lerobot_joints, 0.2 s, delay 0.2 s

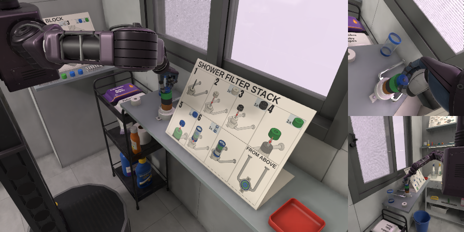R joints 112 66 -130 125 54 -42 54, 455 -207 132, -1 -1 -100, 93 36 -1, 23, tips 12 22 104, 20 57 105, 5 57 105, -8 34 48, -18 35 43. Torso joints 723. Base. Camera -27 -880 587, 50 64 -58, 79 -61 -1
{"j1.pos": 111.6, "j2.pos": 65.9, "j3.pos": -130.3, "j4.pos": 124.5, "j5.pos": 54.2, "j6.pos": -41.8, "j7.pos": 53.6, "grip.pos": 29, "thumb_x.pos": 12.3, "thumb_y.pos": 21.6, "thumb_z.pos": 104.2, "index_x.pos": 20.2, "index_y.pos": 57.2, "index_z.pos": 105.4, "middle_x.pos": 5.2, "middle_y.pos": 57.2, "middle_z.pos": 105.4, "ring_x.pos": -8.1, "ring_y.pos": 34.1, "ring_z.pos": 48.1, "little_x.pos": -18.2, "little_y.pos": 34.6, "little_z.pos": 43.4, "t1.pos": 723.1, "forward.pos": 0.0, "left.pos": 0.0, "turn_left.pos": 0.0}

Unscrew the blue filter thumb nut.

{"j1.pos": 108.9, "j2.pos": 66.5, "j3.pos": -127.9, "j4.pos": 112.7, "j5.pos": 98.8, "j6.pos": -32.2, "j7.pos": -15.5, "grip.pos": 10, "thumb_x.pos": 13.7, "thumb_y.pos": 38.3, "thumb_z.pos": 99.4, "index_x.pos": 19.0, "index_y.pos": 47.8, "index_z.pos": 102.4, "middle_x.pos": 4.8, "middle_y.pos": 48.9, "middle_z.pos": 102.3, "ring_x.pos": -8.1, "ring_y.pos": 35.1, "ring_z.pos": 47.1, "little_x.pos": -17.7, "little_y.pos": 33.9, "little_z.pos": 43.8, "t1.pos": 727.7, "forward.pos": -0.1, "left.pos": 0.0, "turn_left.pos": 0.0}
